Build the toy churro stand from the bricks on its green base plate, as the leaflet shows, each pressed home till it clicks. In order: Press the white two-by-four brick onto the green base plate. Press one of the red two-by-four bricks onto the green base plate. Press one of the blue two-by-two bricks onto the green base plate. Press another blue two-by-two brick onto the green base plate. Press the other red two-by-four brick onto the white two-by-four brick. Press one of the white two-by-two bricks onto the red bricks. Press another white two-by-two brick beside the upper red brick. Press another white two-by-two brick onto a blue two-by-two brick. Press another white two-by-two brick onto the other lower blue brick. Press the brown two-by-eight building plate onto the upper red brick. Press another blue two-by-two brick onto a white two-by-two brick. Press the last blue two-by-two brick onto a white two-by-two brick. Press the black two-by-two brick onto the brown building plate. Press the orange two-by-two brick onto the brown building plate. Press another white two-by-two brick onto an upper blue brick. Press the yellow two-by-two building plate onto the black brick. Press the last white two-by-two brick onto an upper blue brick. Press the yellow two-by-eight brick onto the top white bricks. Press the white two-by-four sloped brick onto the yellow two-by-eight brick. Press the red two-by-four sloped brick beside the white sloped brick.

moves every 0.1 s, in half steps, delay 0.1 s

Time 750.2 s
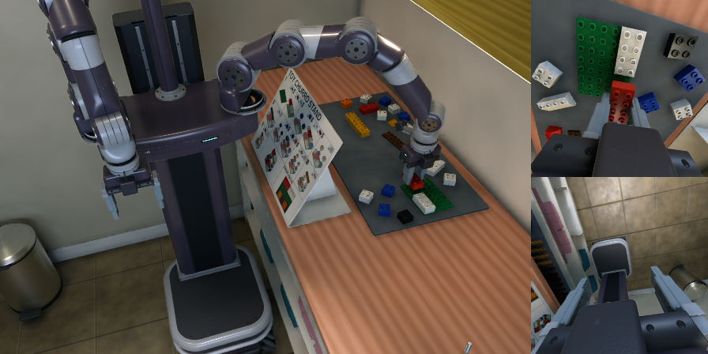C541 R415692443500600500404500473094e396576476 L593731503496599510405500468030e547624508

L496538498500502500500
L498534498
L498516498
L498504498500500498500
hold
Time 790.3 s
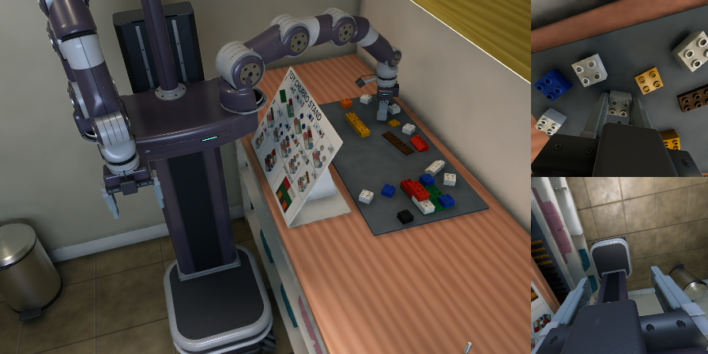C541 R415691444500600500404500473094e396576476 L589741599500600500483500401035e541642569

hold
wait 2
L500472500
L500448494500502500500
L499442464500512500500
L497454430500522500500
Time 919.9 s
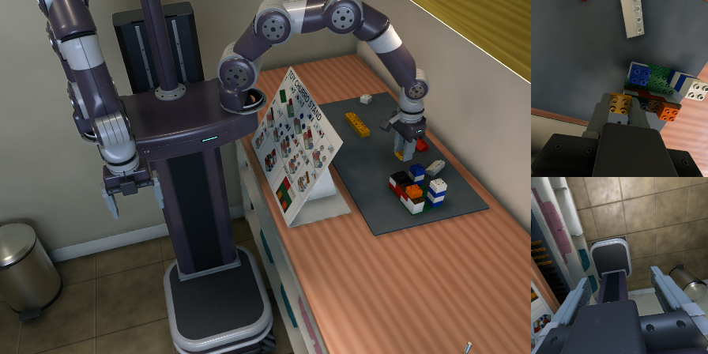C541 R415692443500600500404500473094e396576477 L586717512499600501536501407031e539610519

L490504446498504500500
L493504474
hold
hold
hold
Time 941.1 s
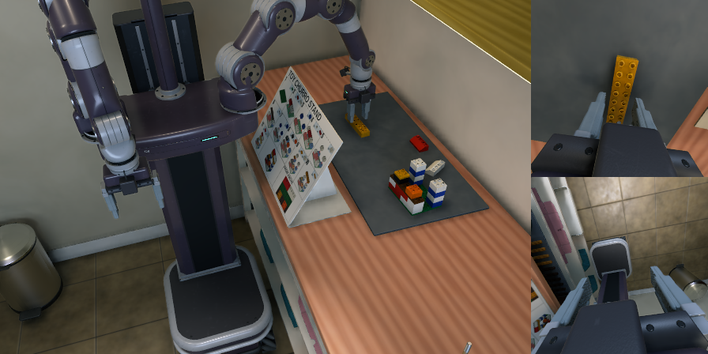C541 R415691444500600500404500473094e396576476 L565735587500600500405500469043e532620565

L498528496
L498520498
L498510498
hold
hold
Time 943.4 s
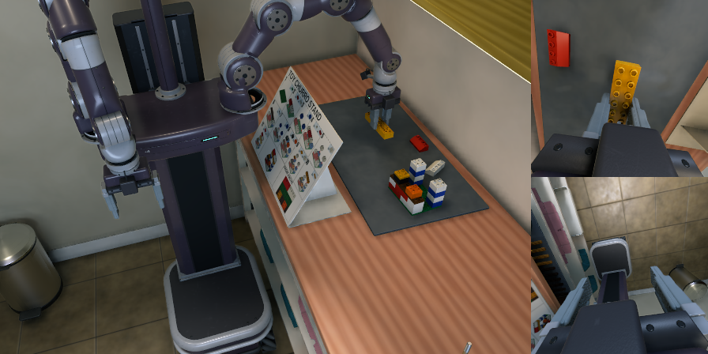C541 R415692444500600500404500473094e396576477 L579720555500600501405500468030e536609543

L542470394
L544474394
L544480394
L542490394
L542500392
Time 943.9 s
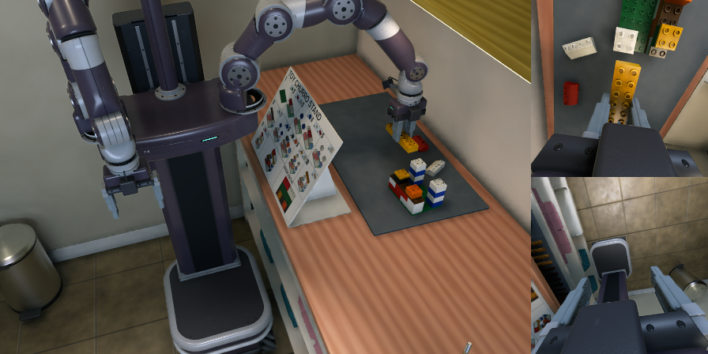C541 R415692444500600500404500473094e396576477 L589714531500600501406500467030e539609527

L542506394
L540508400498498500500
L531512421
L522514445
L511508474
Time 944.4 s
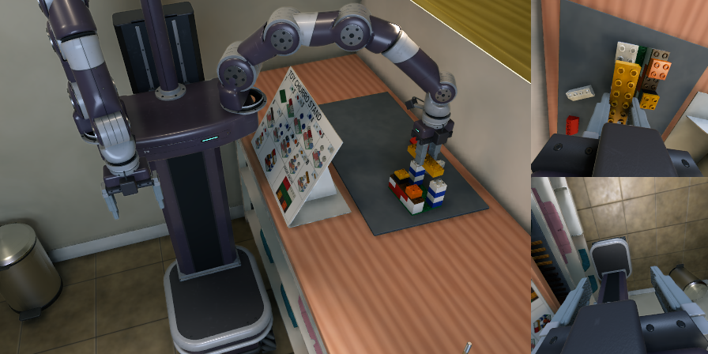C541 R415692443500600500404500473094e396576477 L600715504499600501406499466030e544619513

hold
hold
L496498502
hold
hold
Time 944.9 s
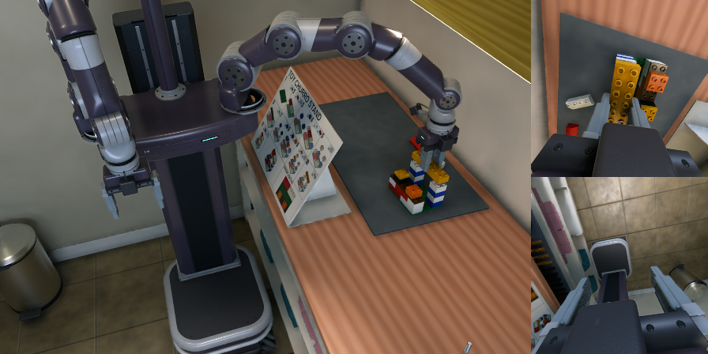C541 R415692443500600500404500473094e396576477 L602716499499600501406500466030e545622511

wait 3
L496500502
L496504502502500498500
L498506502
L498506502
hold
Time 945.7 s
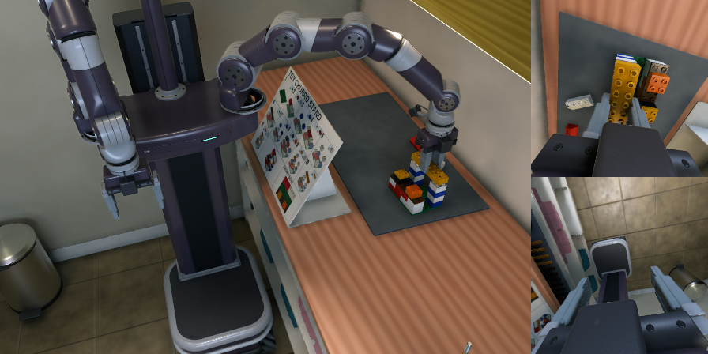C541 R415692443500600500404500473094e396576476 L602718499500600501406501466030e545622511

hold
hold
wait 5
L498498500
L498500500
L498502502
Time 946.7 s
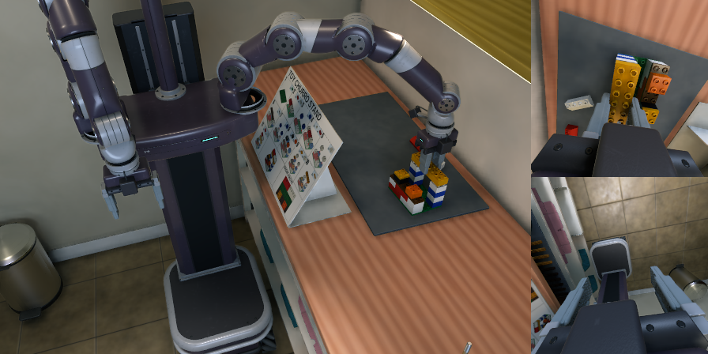C541 R415692443500600500404500473094e396576476 L602718499500600501406501466030e545623511

L498502502
L498502502500498500500
hold
L498500502500498502500
L496500502
L496500502500500500500
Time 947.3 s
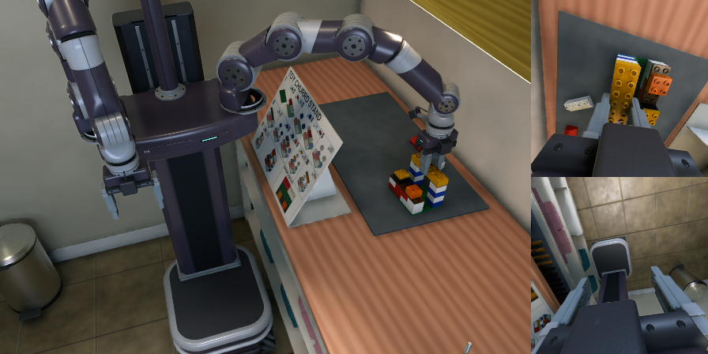C541 R415692443500600500404500473094e396576477 L602719499500600501406500466030e546624511

L496500500500502500500
hold
L498502500
L498510500
L496522502502500500500
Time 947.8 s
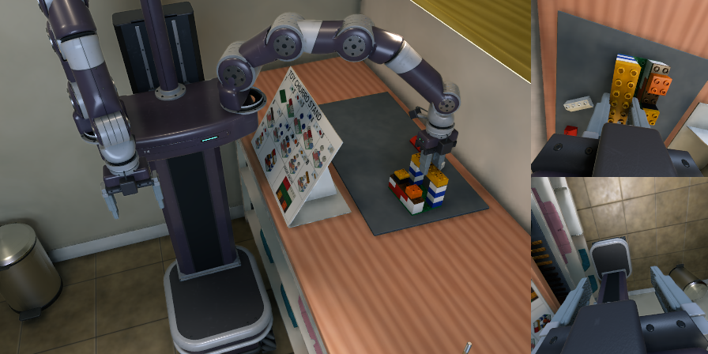C541 R415692444500600500404500473094e396576477 L602719499499600501406500466030e546624511

L496532502
L496538502
L496536502
L496534502500500502500
L496518502
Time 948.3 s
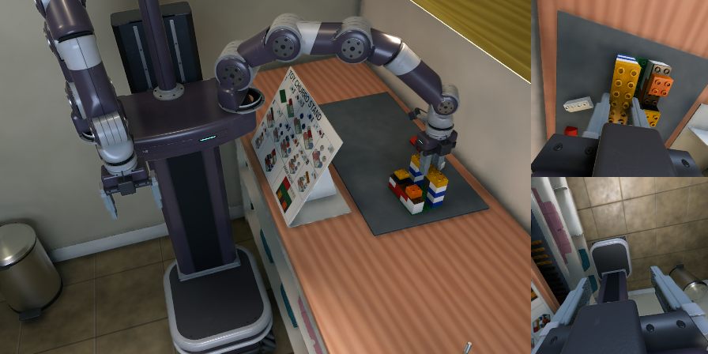C541 R414692444500600500404500473094e396576476 L602720499500600501406501466030e546625511

L496504502
L496500502
hold
hold
hold
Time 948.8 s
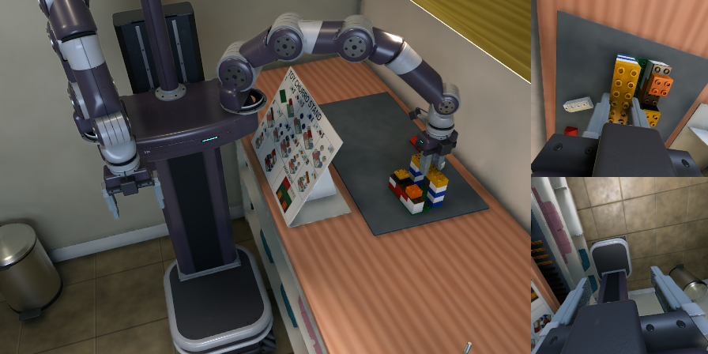C541 R415692443500600500404500473094e396576477 L602720499500600501406500466030e546624511

hold
L496500500500500500513
hold
hold
hold
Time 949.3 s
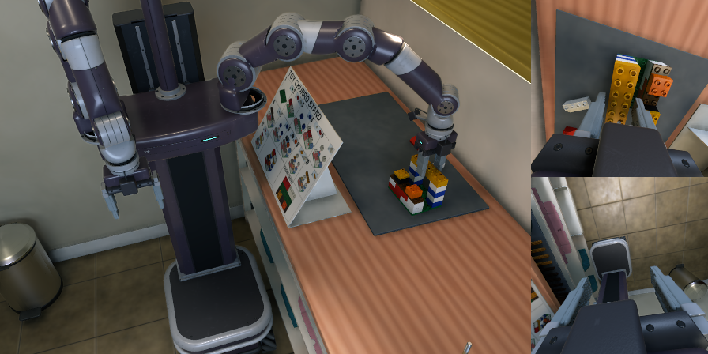C541 R415692443500600500404500473094e396576477 L602720499500600501406500466043e546624511

L498496502
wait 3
L498476500500500500532
L500458506500498500500
L513458527496488498500
L526476553492476496500
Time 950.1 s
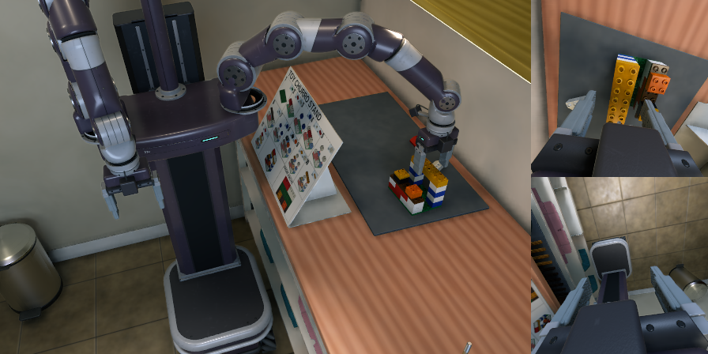C541 R415692443500600500404500473094e396576477 L603716500500600501406500466075e545621511

L535486567490470494500
L537492573490468494500
L539494572492468494500
L537502571492468494500
L531522563492472492500
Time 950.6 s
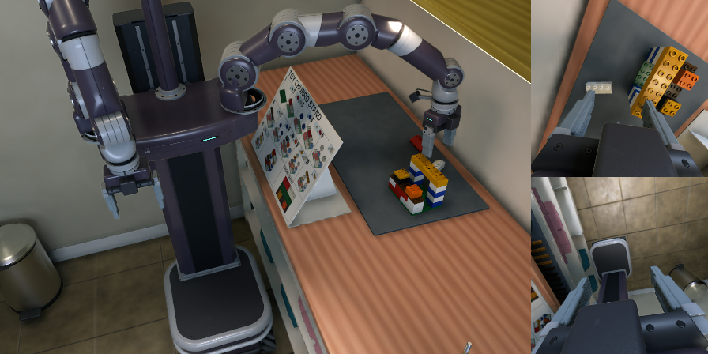C541 R415691444500600500404500473094e396576477 L611713516505600494418500443075e548622523

L526546551494478494500
L515570529496486496500
L504582512
L498574502
L498550500
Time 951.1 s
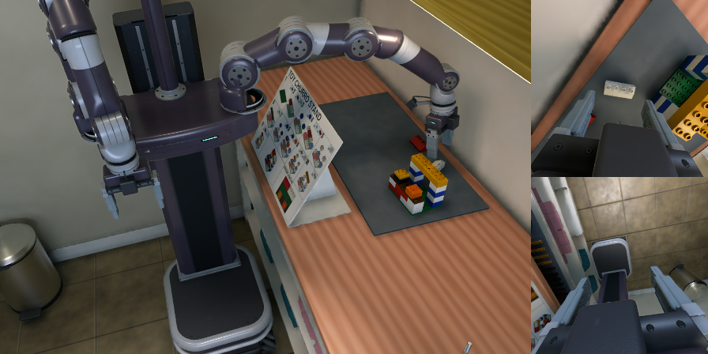C541 R415691444500600500404500473094e396576477 L617726527509599490429499430075e551635530

L498526500
hold
hold
L496496500
hold
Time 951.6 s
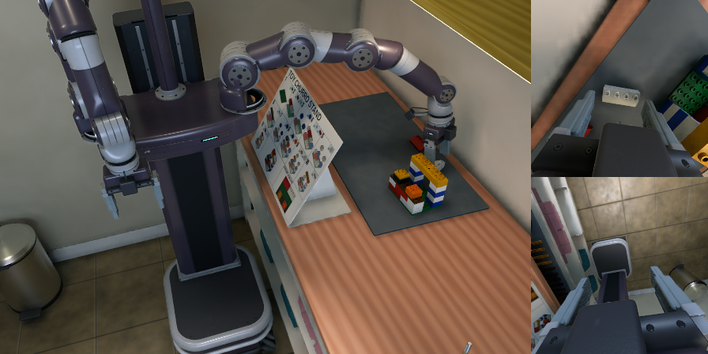C541 R415692443500600500404500473094e396576476 L617733527510599490428500430075e552641530

hold
L496512498
L494526496500498500500
L494532496
L496530500
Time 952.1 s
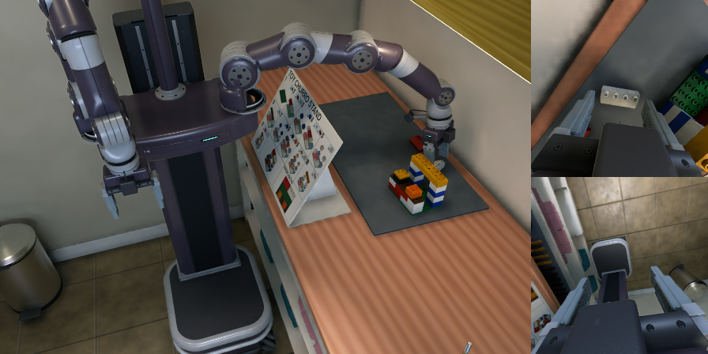C541 R415692444500600500404500473094e396576477 L617736526510599490429500430075e552643530

L498518500
hold
hold
hold
hold
L498496502500500500460
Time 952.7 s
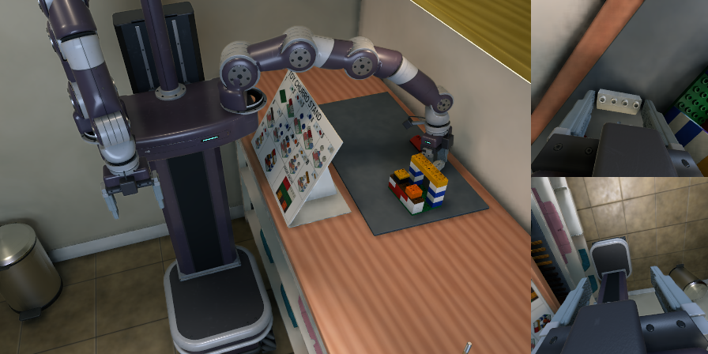C541 R415692443500600500404500473094e396576476 L617741526510599490429500430075e552646529

L498498502500500500460
L498498500500500500460
L496498500500500500490
L496498500500500500490
L498498500500500500490
hold
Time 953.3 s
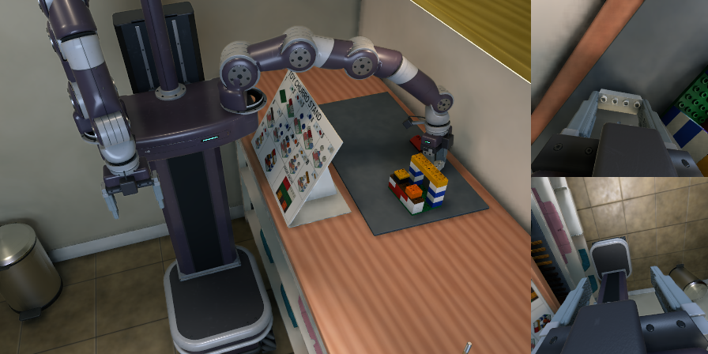C541 R415692443500600500404500473094e396576476 L617740526510599490429500430062e552646529

hold
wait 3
L498474502
L496446500
L494416490500490500500
L487404479500478500500
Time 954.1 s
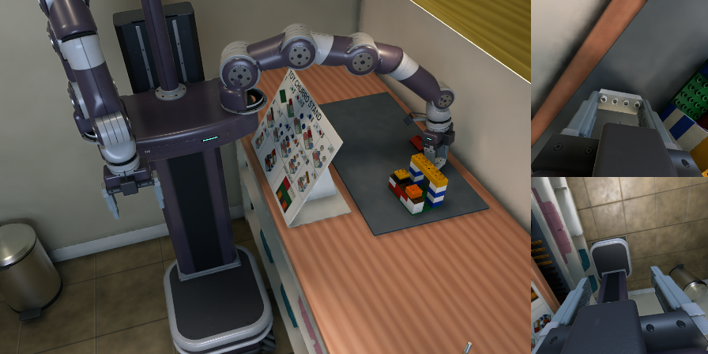C541 R415692443500600500404500473094e396576476 L617736526510599490429500429062e552642529

L487396469500470500500
L482404463500466502500
L484426459498462502500
L484452459498460502500
L482476461500460502500
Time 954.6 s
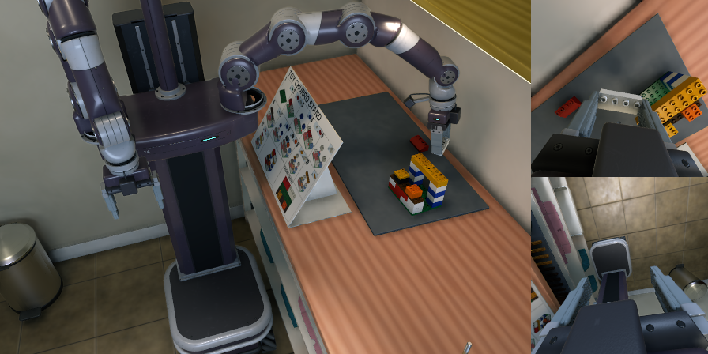C541 R415692443500600500404500473094e396576476 L614712518513599493450501413062e547620524

L482490461500462502500
L482498459498462500500
L484498461498462500500
L484496461500462500500
L482498461500462502500
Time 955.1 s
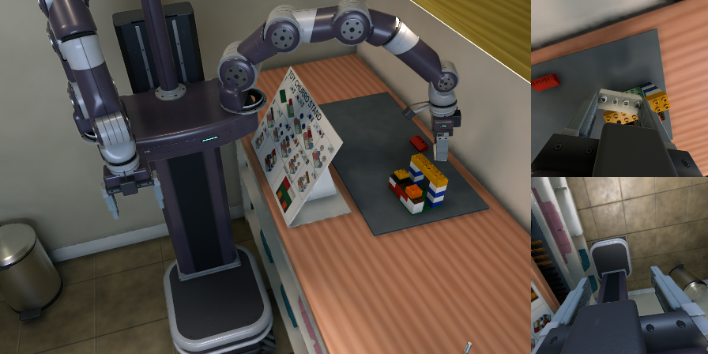C541 R415692443500600500404500473094e396576477 L610710507514599498484500401062e544616517

L480498463500462502500
L482498463498460500500
L482498463498462500500
L483498465500464500500
L487502473500472500500
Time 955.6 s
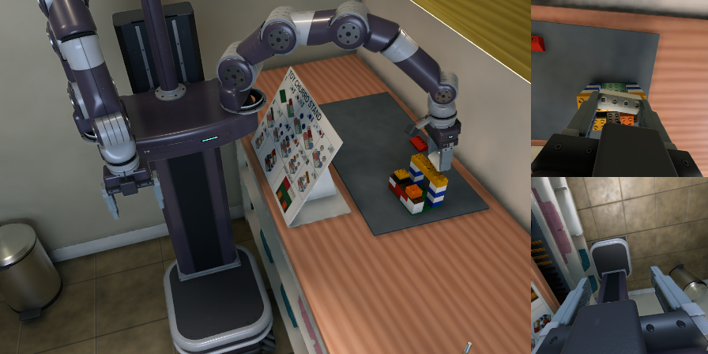C541 R415692443500600500404500473094e396576477 L607710497513599502519500402062e542615510

L491508480498480500500
L494506490498490500500
L496502498
hold
hold
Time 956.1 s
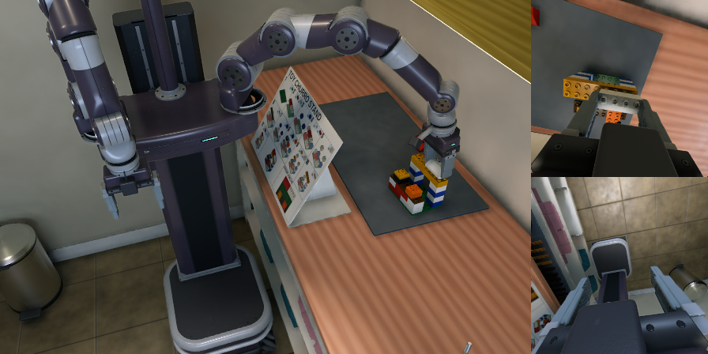C541 R415692443500600500404500473094e396576477 L605711492513599504534500406062e541617506

L498500502
L500504502
L500506504500498500500
L500504502
L498502502
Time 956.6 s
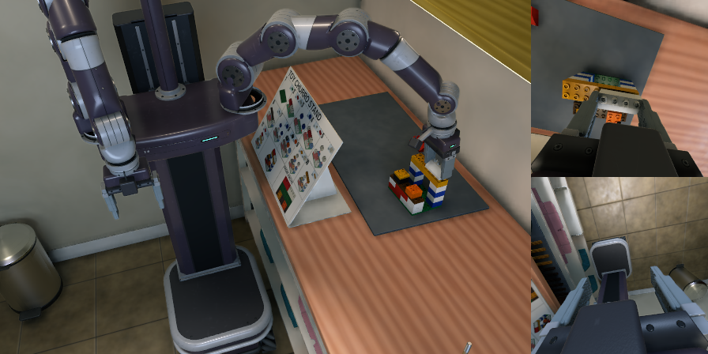C541 R415692443500600500404500473094e396576477 L605713493512599504535500406062e542618506

hold
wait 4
L498498500
L498502500
L496506500
L496512500
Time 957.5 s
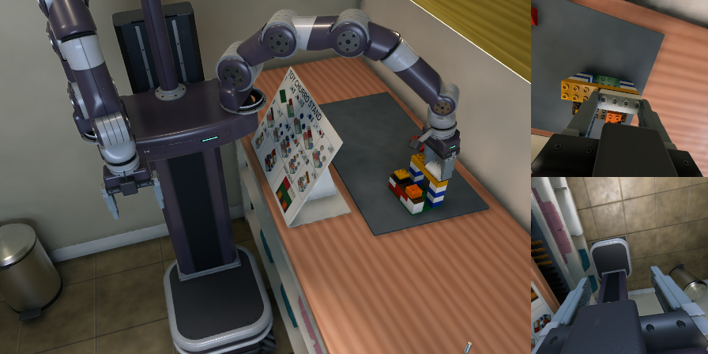C541 R415692443500600500404500473094e396576477 L605714493512599504535500406062e542618506

L496520502
L496530502
L496540502
L496536502
L496534502500500502500
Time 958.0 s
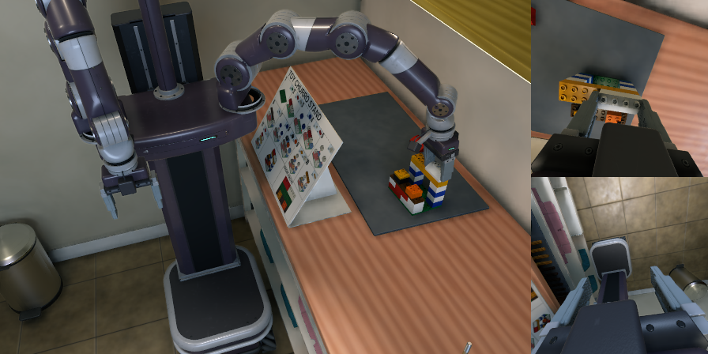C541 R414692444500600500404500473094e396576476 L605715493514599505535500406062e543620506

L496518502
L496504502
L496500502
hold
hold
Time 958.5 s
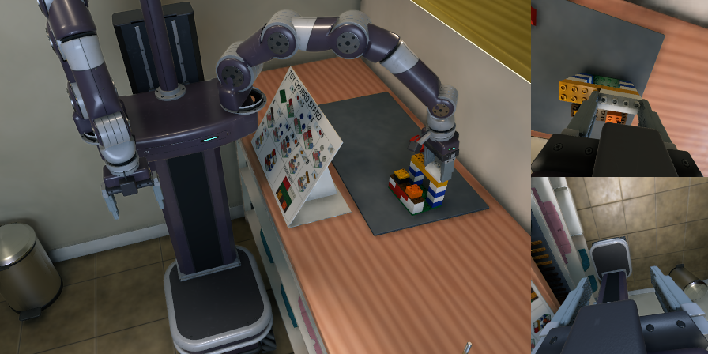C541 R415692443500600500404500473094e396576477 L605715493513599505535500406062e542619506

hold
L496510502
L498520502
L498528502498500504500
L498534502
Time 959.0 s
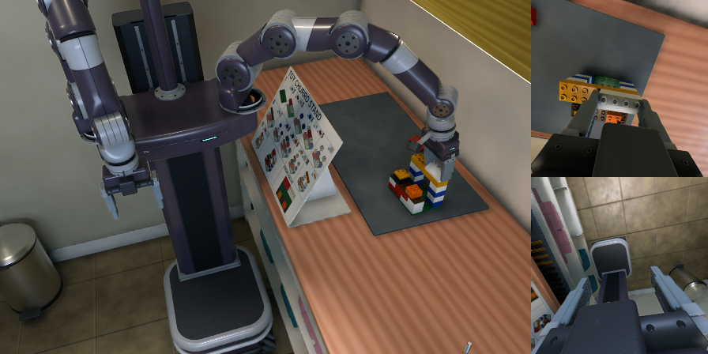C541 R414692443500600500404500473094e396576476 L605715493513599505535500406062e543620506

L498536502
L498536502500500500500
L498536502500500498500
L498536502500500498500
hold
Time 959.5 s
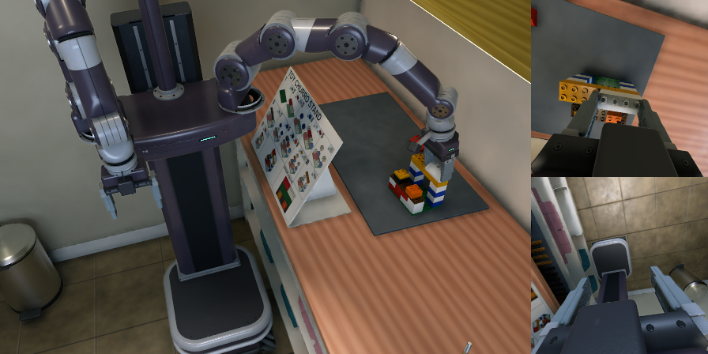C541 R414692444500600500404500473094e396576476 L605715493514599506535500406062e543620506

L498532502
L498518502498500504500
L498502502
L498498502
L496498502498500504500
